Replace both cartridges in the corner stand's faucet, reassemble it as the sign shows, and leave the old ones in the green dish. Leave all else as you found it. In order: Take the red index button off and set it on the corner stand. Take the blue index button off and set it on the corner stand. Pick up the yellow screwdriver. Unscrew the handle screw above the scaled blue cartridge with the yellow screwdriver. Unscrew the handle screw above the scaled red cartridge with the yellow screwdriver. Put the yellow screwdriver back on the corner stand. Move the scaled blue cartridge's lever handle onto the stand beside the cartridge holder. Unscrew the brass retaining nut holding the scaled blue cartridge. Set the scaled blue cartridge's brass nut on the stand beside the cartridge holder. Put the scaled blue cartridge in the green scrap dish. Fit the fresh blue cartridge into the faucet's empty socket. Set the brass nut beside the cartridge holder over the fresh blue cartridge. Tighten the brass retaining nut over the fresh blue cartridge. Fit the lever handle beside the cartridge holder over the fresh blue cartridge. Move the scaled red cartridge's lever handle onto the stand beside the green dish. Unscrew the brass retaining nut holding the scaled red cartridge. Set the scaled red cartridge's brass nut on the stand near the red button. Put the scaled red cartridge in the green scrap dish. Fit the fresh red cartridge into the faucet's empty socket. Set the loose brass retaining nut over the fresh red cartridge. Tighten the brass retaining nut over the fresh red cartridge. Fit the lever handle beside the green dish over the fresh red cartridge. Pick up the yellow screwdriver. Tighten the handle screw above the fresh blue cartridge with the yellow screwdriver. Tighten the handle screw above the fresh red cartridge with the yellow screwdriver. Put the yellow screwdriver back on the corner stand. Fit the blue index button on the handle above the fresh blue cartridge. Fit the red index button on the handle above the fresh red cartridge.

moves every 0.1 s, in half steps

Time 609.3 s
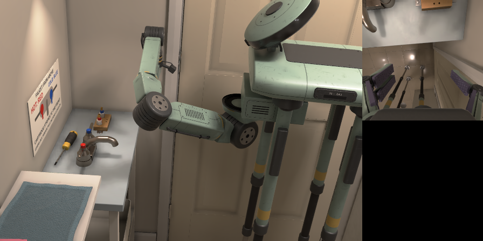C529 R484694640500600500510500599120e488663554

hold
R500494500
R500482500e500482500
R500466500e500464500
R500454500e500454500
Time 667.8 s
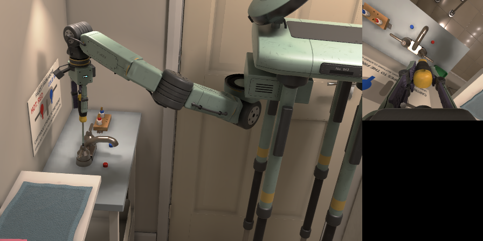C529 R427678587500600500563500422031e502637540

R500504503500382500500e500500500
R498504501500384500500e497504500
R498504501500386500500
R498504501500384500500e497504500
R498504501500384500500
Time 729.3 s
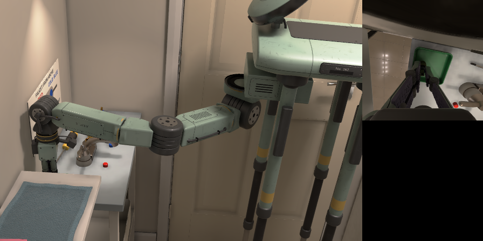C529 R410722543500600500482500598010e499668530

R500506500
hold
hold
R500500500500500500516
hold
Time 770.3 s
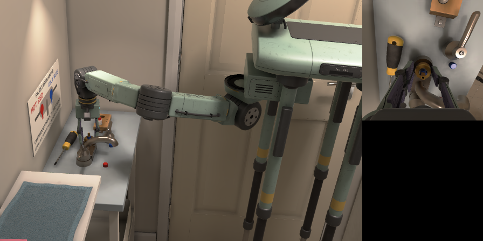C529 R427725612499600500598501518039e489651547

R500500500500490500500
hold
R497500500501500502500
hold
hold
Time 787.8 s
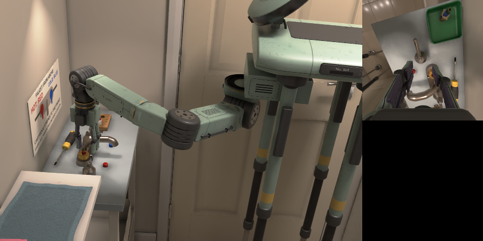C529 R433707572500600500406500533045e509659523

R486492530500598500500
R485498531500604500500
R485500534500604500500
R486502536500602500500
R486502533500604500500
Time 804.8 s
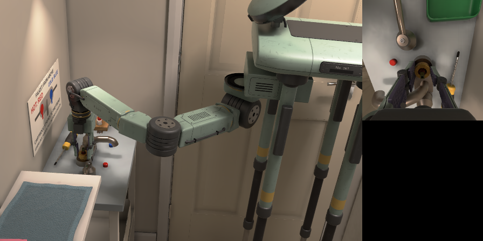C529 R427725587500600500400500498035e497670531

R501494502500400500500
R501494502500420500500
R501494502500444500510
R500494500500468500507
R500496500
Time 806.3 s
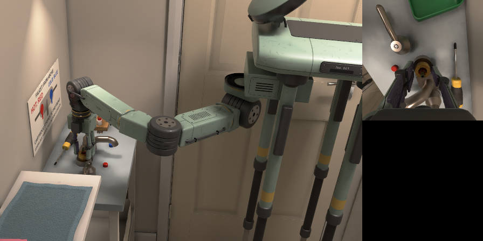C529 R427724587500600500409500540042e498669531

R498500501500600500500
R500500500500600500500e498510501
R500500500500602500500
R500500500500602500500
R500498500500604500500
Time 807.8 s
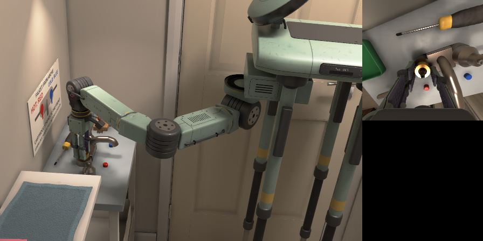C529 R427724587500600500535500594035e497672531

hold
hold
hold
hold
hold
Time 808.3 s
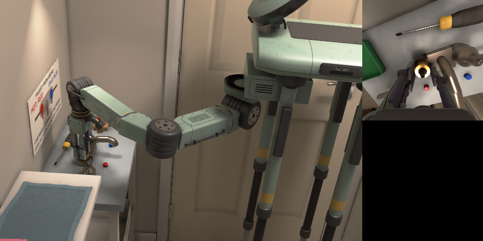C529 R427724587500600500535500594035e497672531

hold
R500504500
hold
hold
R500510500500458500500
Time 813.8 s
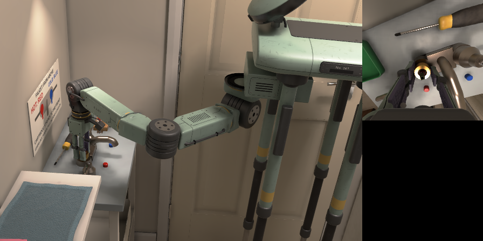C529 R427725587500600500531500595035e497672531

R500490500500414500500
R502490499498400501500
R502490499498400501500
R500492500500400500500
R500494500500398500500
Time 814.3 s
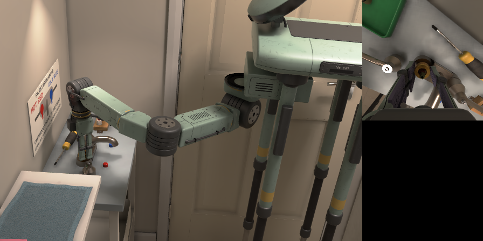C529 R427725587500600500441500581035e497670531

R500494500500400500500
R500494500500398500500
R501494502500398500500e500496500
R501494502500400500500
R501494502500398500500
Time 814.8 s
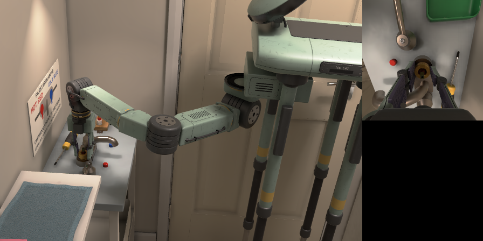C529 R427725587500600500400500497035e498668531

R501494502500400500500
R501494502500422500500
R501494502500444500510
R501494502500470500507
R501494502500490500500
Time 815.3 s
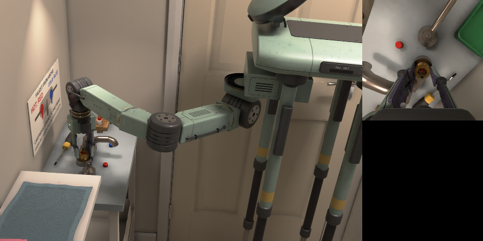C529 R427725587501600500416500445035e498666531

hold
hold
hold
hold
hold
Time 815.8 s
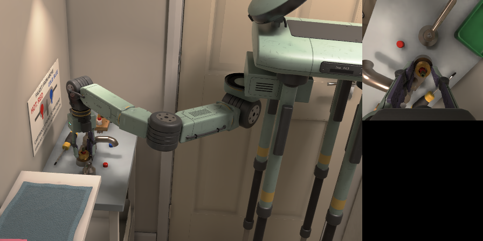C529 R427724587500600500416500445042e498666531

hold
hold
R500500500500506500500
R500500500500542500500
R500500500500582500500
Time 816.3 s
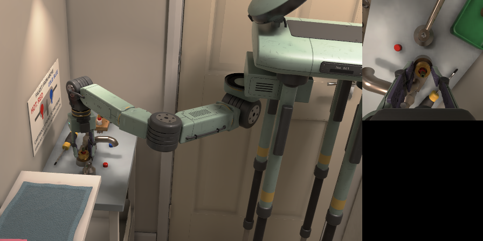C529 R427724587500600500406500465042e498666531

R500500500500600500500
R500500500500602500500
R500500500500602500500
R500500500500600500500
R500500500500600500500
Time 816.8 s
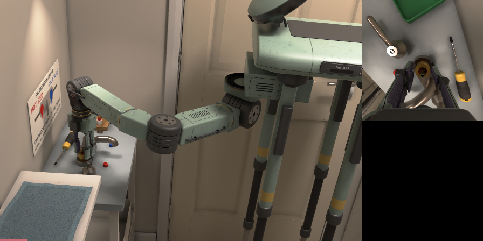C529 R427724587500600500418500557042e498668531

R500500500500602500500e497514500
R500500500500602500500
R500500500500602500500
R500500500500600500500
R500500500499598498500
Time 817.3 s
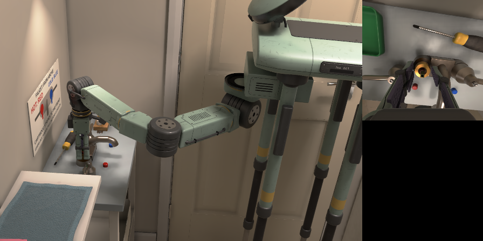C529 R427724587500600500499500600042e498670531

R500500500499582498500
R500500500500558500500
R500500500500530500500
hold
hold
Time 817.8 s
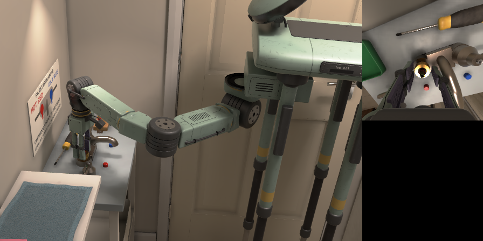C529 R427724587500600500535500594042e497671531

R500500500500500500489
hold
hold
hold
hold
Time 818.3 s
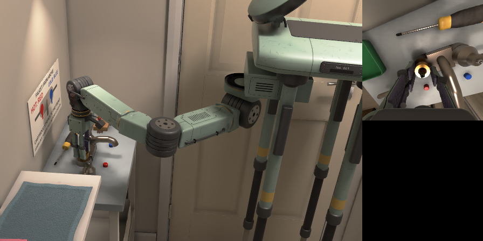C529 R427724587500600499535500594035e497671531

hold
hold
hold
hold
R500502500
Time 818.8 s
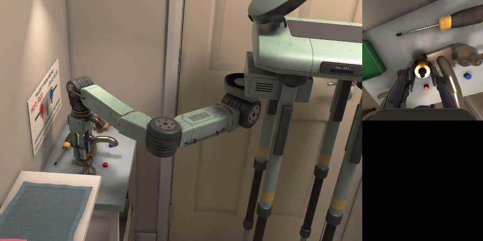C529 R427724587500600499535500594035e497671531

R500504500
R500506500
hold
hold
R500506500500456500500
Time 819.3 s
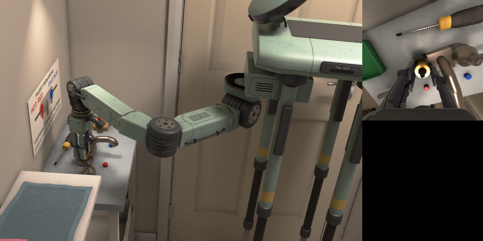C529 R427724587500600500531501595035e497671531

R500506500500414500500
R500506500500400500500
R500506500500398500500
R500506500500398500500e502502499
R500506500500398500500
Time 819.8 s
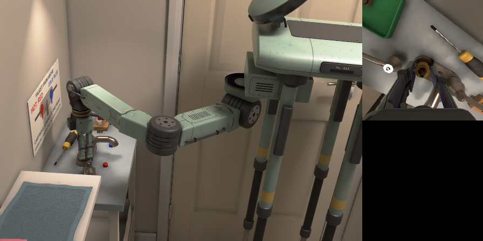C529 R427724587500600499441500581035e497669531

R501506502500396500500
R501506502500398500500
R501506502503398500500
R501506502503398500500
R501506502500398500500
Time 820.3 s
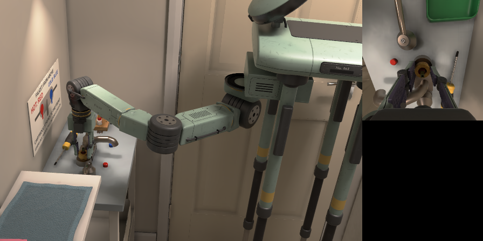C529 R427724587500600500400500498035e498668531

R501506502500400500500e497500500
R501504502500418500500
R501504502500442500510
R501504502500468500507
hold
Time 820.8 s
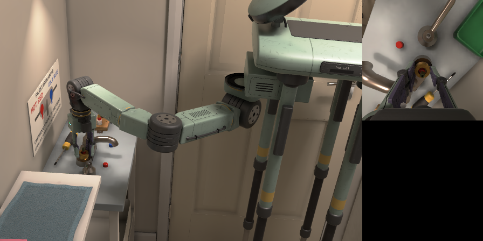C529 R427724587500600499416499445035e498667531

hold
hold
hold
hold
hold
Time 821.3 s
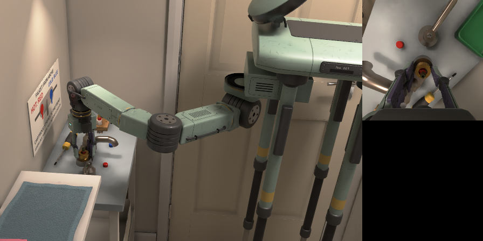C529 R427724587500600500416500445042e498667531

R498500501500506500500
R498500501502542499500
R500500500502582499500
R500500500500600500500
R500502500500600500500
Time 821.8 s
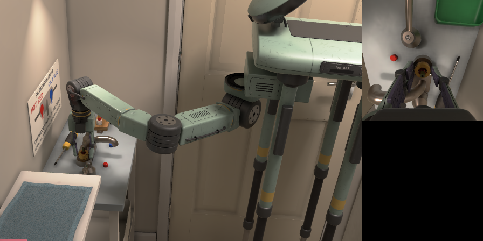C529 R427724587500600500400500502042e498668531

R500502500500600500500
R500500500500602500500
R500500500500602500500
R500500500500602500500
R500500500500602500500
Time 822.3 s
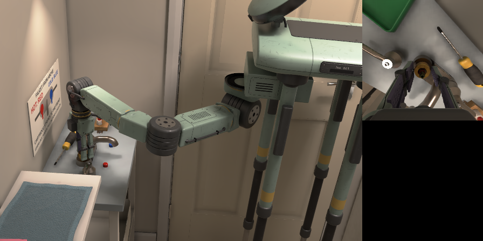C529 R427724587500600500445500583042e497670531

R500500500500602500500
R500500500500602500500
R500500500500598500500
R500500500500582500500
R500500500500558500500
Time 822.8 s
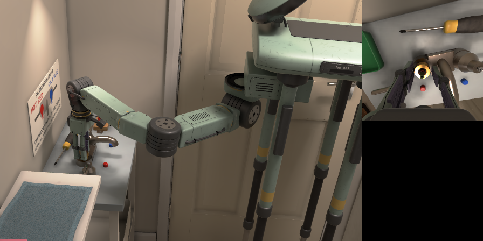C529 R427724587500600500527500596042e497670531

R500500500500530500500e498506501
hold
hold
R500500500500500500489
hold
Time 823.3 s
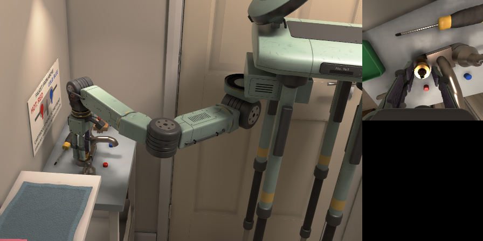C529 R427724587500600500535500594039e497671531

hold
hold
hold
hold
hold
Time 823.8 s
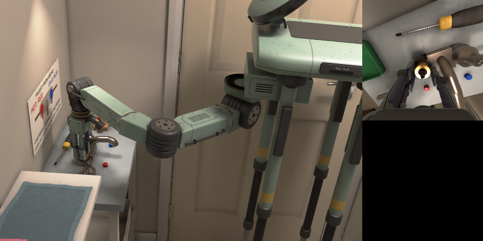C529 R427724587500600500535500594035e497671531

hold
R501500502500456500500
R501500502500414500500
R501500502500400500500
R501498502500398500500
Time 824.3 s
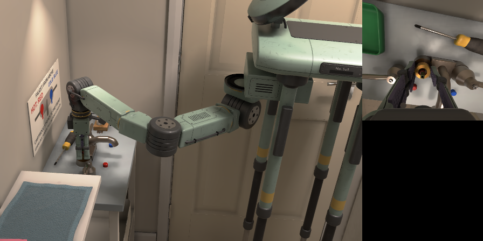C529 R427724587500600500476500597035e497670531

R501498502500398500500e499500498
R501498502500398500500
R501498502500396500500
R501498502500398500500
R501498502500398500500
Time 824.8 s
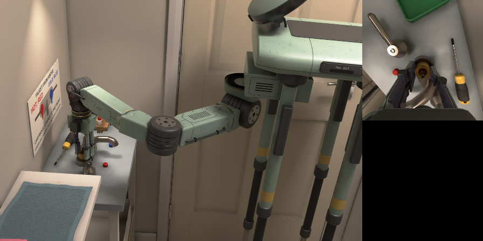C529 R427724587500600500407500536035e497669531

R500498503500398500500
R500498503500398500500
R501498502500402500500
R501498502501420502500
R498498501501442502500
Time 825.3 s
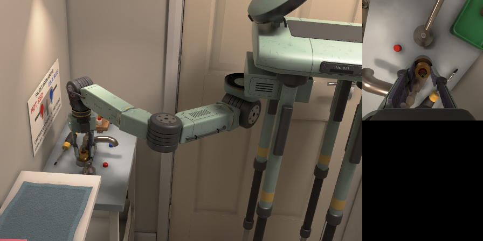C529 R427724587500600500412500453035e498667531

R498494501500468500500
R498490501
hold
hold
hold
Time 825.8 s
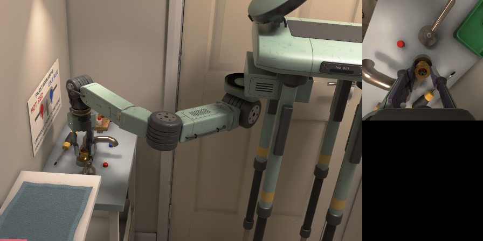C529 R427723587500600500416500445035e498666531

R502500499
hold
R500486500
R500462500
R515454490500518500500
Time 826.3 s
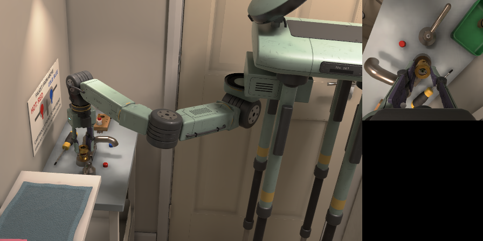C529 R427718587500600500415500447035e498664531

R542466472500550500500
R565482455502576499500e558508448
R576492448502592499500e566520441
R580502445500600497500
R576508448499600498500
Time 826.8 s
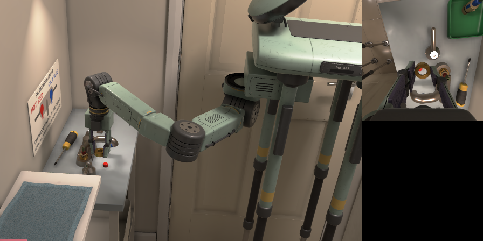C529 R446714574499600500403499523035e513665519

R562526458499578498500
R535552476500540497500
R515566490500514497500
R506564498
R502546499
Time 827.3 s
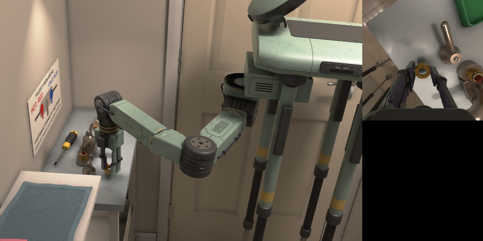C529 R453728569501600500413500549035e522674513

R500530500
R500516500
hold
hold
hold
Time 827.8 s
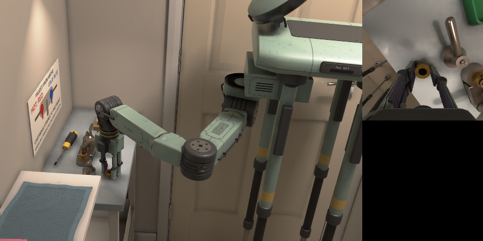C529 R453731569500600500412500548035e523676512

R500500500500500500510
hold
hold
hold
hold
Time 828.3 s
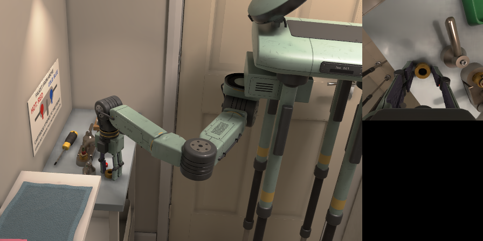C529 R453731569500600500412500548045e523676512

hold
hold
hold
R500458500
R497416503500502500481
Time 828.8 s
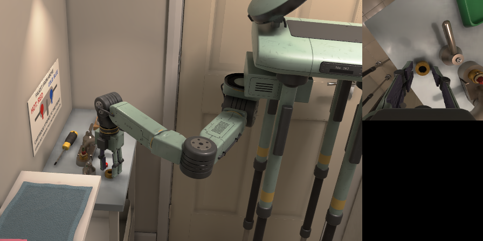C529 R453725569500600500413500548045e523674513

R483410511500518500500
R467430523500540500500
R440462541500572500500e442460539
R418488554500598500500e420472555
R412502560500610500500
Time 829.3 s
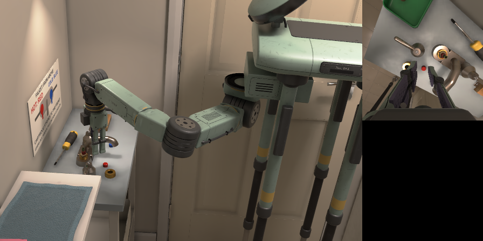C529 R438712579500600500456500590026e510664521

R416510559500606500500
R440532541498572501500
R468548522500536503500
R488544508500514503500
R497530503
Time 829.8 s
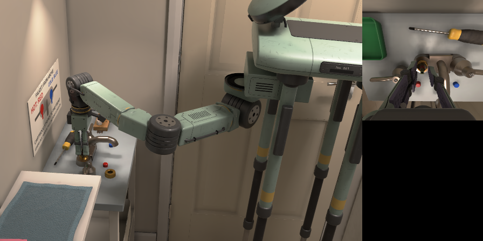C529 R427721587500600500502500600026e497669531

R500514500
R502504499500500500474
hold
R500500500
hold
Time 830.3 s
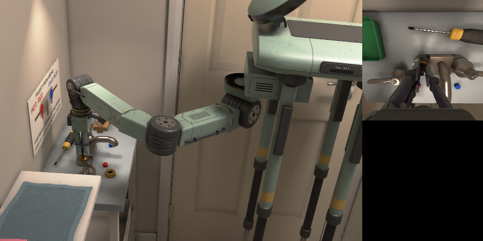C529 R427722587500600499502501600011e497669531

hold
hold
hold
hold
hold
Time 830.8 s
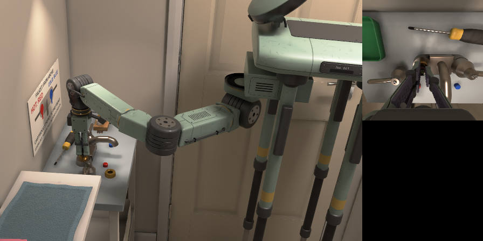C529 R427722587500600499502501600010e497669531

hold
R500484500
R500470500
R500454500
R497444497501498502500
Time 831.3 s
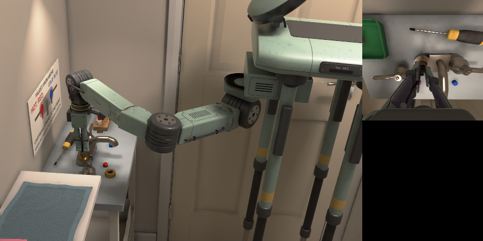C529 R427717587500600500502500600010e497667531

R488426476501494502500
R474426448500490500500
R457464416500486500500
R445496392500482500500
R444506388500480500500
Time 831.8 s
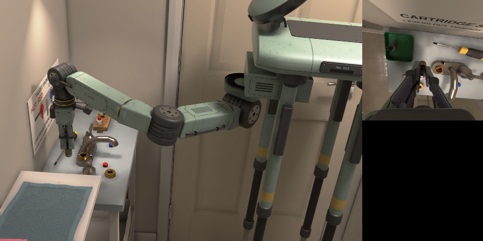C529 R416705567501600501489499599010e498661532

R451506402498482501500
R467518431496488501500
R482530460497494500500
R491530484498498501500
R496522495
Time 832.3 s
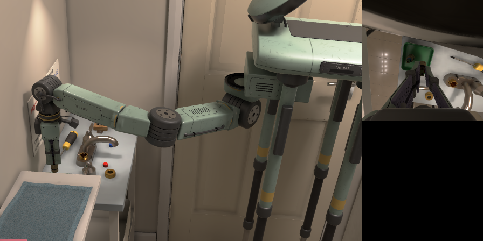C529 R410710553500600500481500598010e497663533

hold
hold
hold
R500526500
R500550503
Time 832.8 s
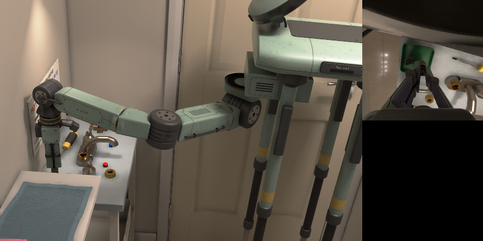C529 R410715554500600500481500598010e497665532

R500550503
R500534500
R502522499
R500512500
hold
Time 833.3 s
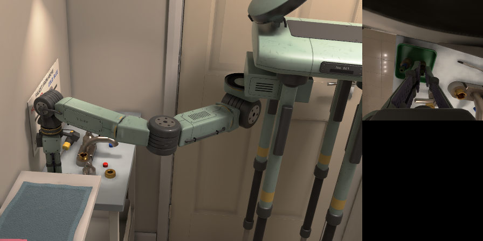C529 R410722554500600500481500598010e497669531

R500500500
hold
hold
R500500500500500500516
hold
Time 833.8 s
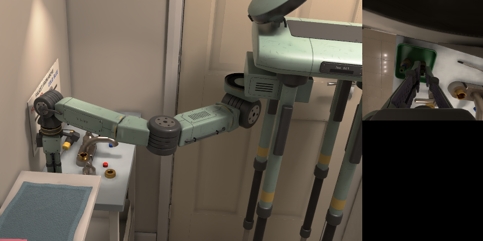C529 R410722554500600500481500598011e497669531

hold
hold
hold
hold
hold
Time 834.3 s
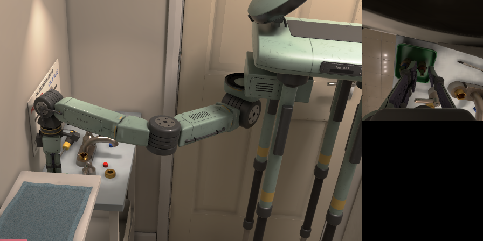C529 R410722554500600500481500598026e497669531

hold
R500458500
R501420507
R508424540500502500500
R516448578500504500500
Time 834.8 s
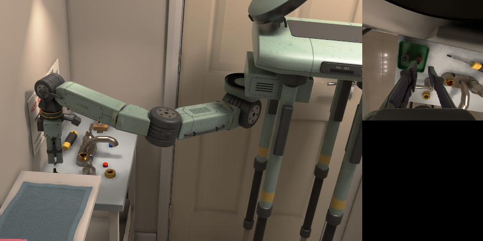C529 R411708560500600500482500598026e497663533

R523474607500506500500
R527492621502508499500
R528500628502508499500
R528500631500508500500
R528500631500508500500e467502544
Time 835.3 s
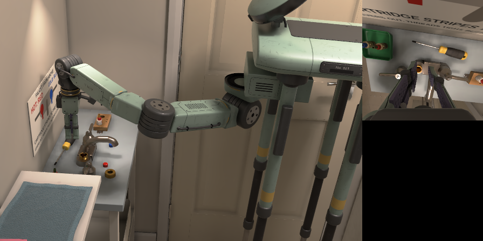C529 R419706594499600499489500599026e491660539

R529500630502508499500e462504551
R527502624502508499500
R527500627502508499500
R528500628502508499500
R527500624500508500500
